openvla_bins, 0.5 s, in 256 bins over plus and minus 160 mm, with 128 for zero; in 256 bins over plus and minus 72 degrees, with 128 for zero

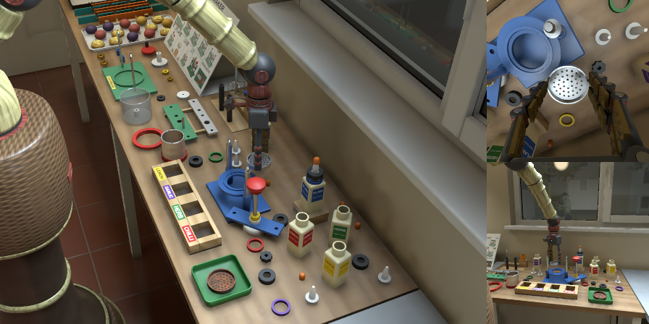R 44 -18 1647, 1 77 63, 9 -63 77, 68. Base. Camera 2001, 1 -77 -64

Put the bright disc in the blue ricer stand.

104 144 110 128 156 152 116 128 128 128
